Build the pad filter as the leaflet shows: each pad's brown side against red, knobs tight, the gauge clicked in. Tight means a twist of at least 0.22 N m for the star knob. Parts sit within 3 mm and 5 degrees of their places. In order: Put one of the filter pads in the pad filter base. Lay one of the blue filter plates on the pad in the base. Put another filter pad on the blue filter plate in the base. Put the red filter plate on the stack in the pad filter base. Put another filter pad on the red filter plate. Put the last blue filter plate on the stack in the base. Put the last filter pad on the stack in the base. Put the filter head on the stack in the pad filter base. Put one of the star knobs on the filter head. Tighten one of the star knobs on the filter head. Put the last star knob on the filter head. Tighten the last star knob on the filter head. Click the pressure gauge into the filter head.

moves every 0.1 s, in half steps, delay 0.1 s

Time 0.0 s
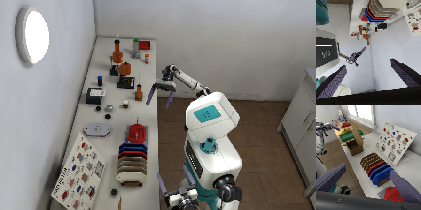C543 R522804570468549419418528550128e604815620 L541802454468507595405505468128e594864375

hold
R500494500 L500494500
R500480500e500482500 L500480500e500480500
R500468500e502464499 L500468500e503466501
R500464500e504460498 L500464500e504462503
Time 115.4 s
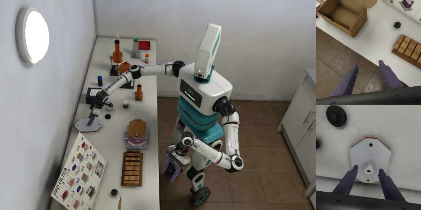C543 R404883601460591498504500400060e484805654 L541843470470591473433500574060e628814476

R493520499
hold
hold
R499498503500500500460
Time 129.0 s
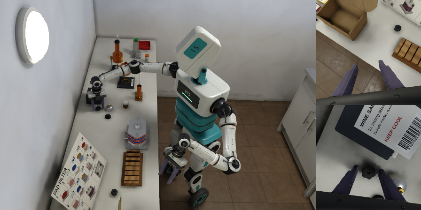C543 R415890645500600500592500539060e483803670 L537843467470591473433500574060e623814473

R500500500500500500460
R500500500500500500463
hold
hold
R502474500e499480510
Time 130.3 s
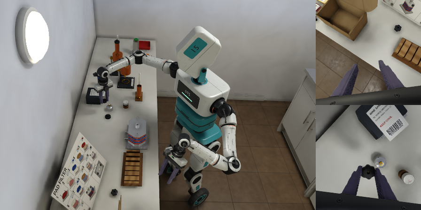C543 R434859635499600500569501573037e489791686 L537843467470591473433500574060e624814473

R562466468500460498500
R560472468498462498500
R560480468498462498500
R562486470500462498500
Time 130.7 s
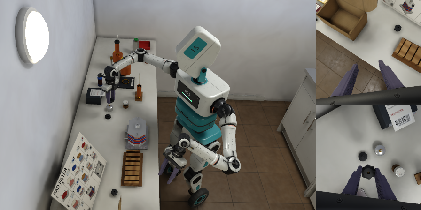C543 R445853629499600500548501588037e491789690 L537843467470591473433500574060e624814473

R562492468500462498500
R560494468500462498500
R560498470500462498500e498492500
R560500470500462498500
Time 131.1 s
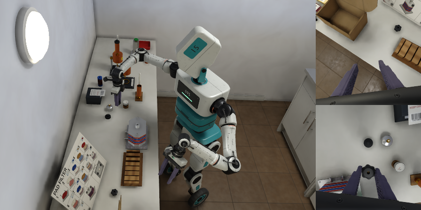C543 R459852622499600500520500598037e491788690 L537843467470591473433500574060e623814473

R560502468500462498500
R562504468500462500500
R560504470498462500500
R560504470498462498500
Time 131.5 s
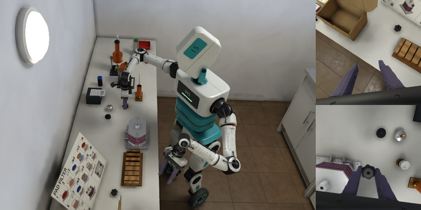C543 R472853615499600500491500600037e490789689 L537843467470591473433500574060e623815473

R560502468500462498500
R560500468500462500500
R562500468500462500500
R562496470500462498500
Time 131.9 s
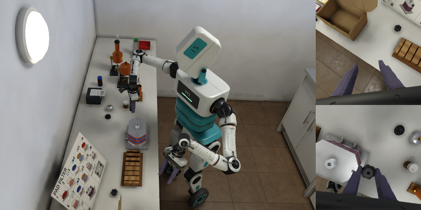C543 R487853607499600500459500591037e487790684 L537843467470591473433500574060e623815473

R556494471500464498500
R545492477500472498500
R533494482500480500500
R517496491500490500500
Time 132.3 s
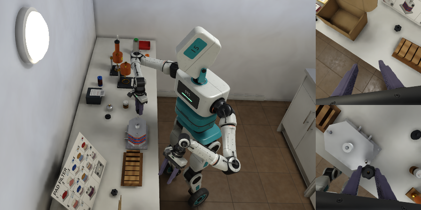C543 R496852603500600500443500582037e484790677 L537843467470591473433500574060e623815473

hold
R500500500
hold
hold
R498504498
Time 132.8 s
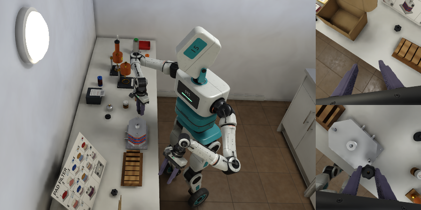C543 R497851603500600500442500581037e484790677 L537843467470591473433500574060e623815473

R494508496
R492508496
R494508498
R494508498
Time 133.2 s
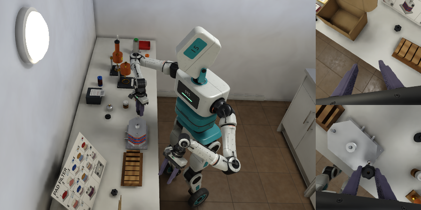C543 R495853602500600500442500581037e483791676 L537843467470591473433500574060e623815473

R494508496
R494508494
R494508496
R494508496
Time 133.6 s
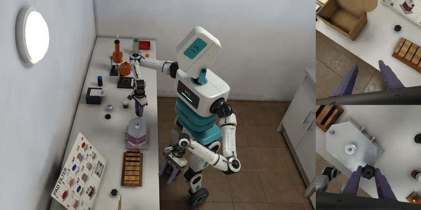C543 R494855601500600500442500581037e483792675 L537843467470591473433500574060e623815473

R494508496
R494510496
R494510498
R496510498
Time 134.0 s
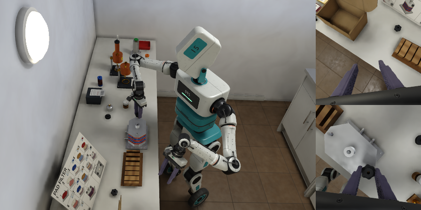C543 R493857600500600500442500581037e483793675 L537843467470591473433500574060e623815473

R498510498
R500510500
R500510500
R500510500e500496500
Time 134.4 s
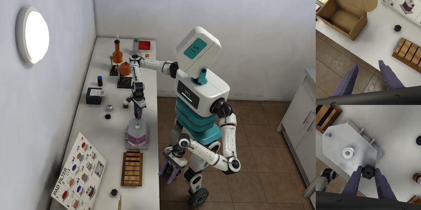C543 R493860600500600500442500581037e483794675 L537843467470591473433500574060e623815473

R500510500
R500510500
R500512500
R500500500
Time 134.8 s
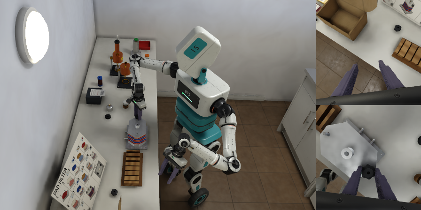C543 R493861600500600500442500581037e483793674 L537843467470591473433500574060e623814473

hold
hold
hold
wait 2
R500500500498506500500
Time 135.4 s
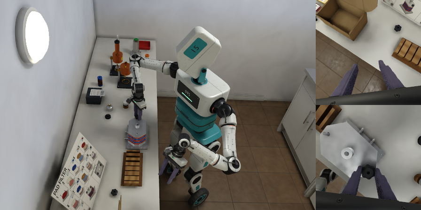C543 R493861600500600500442500581037e483793674 L537843467470591473433500574060e624814473

R500500500498544498500
R500500500498584498500
R500500500498600500500
R500500500498604500500
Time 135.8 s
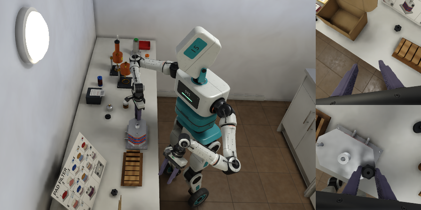C543 R493861600500600500480500598037e483794675 L537843467470591473433500574060e623814473

R500500500498604500500
R500500500498604500500e502498502
R500500500498604500500
R500500502498604500500
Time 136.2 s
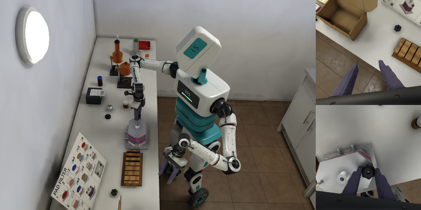C543 R493861600500600500556500583037e483795675 L537843467470591473433500574060e624814473

R500500502498604500500
R500500502498604500500
R500500502500604500500e500500498
R500500502500604500500
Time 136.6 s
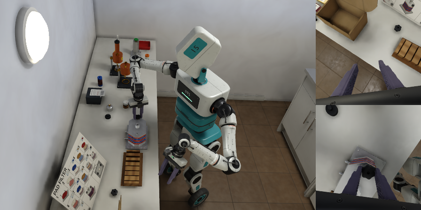C543 R493861600500600500600500510037e483796675 L537843467470591473433500574060e624814473

R500500502500604500500
R500500502500604500500
R500500502500604500500
R500500502500606500500e500500496
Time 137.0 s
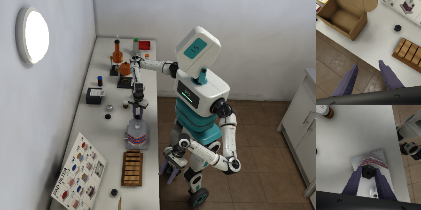C543 R493861600500600499583500444037e484797675 L537843467470591473433500574060e623814473

R500500502500606500500
R500500500500604500500
R500500500500604498500
R502500500500604498500
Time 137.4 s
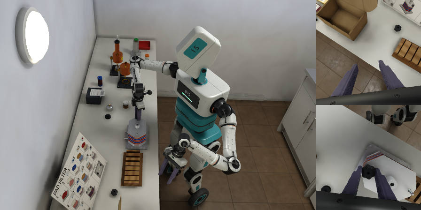C543 R493861600500600500518500402037e484798675 L537843467470591473433500574060e623814473

R502500500500604500500e500502496
R502500500500604498500
R500500500500604498500
R500500500500598498500e500500498
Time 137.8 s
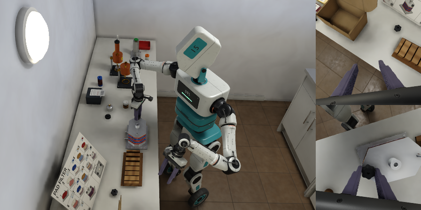C543 R493862600500600500443500418037e484799675 L537843467470591473433500574060e624814473

R500500500500562498500
hold
hold
R500500500500500498500
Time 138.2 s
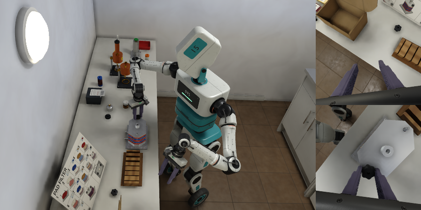C543 R493862600500600500417500444037e484798675 L537843467470591473433500574060e623814473

R500500500500500498511
hold
hold
hold
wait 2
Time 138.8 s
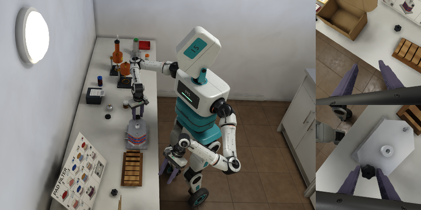C543 R493862600501600500417501444048e484798675 L537843467470591473433500574060e623814473

R500500500500494500500
R500500500500456500500
R500500500500414500500
R500500500500398500500
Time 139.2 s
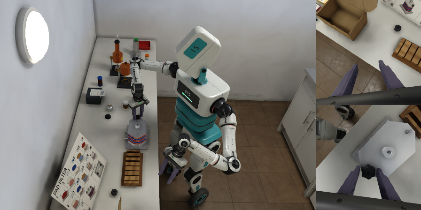C543 R493862600501600500432501427048e484798674 L537843467470591473433500574060e623814473

R500500500500394500500
R500500500500394500500e498492498
R500500500500394500500
R500500500500394500500
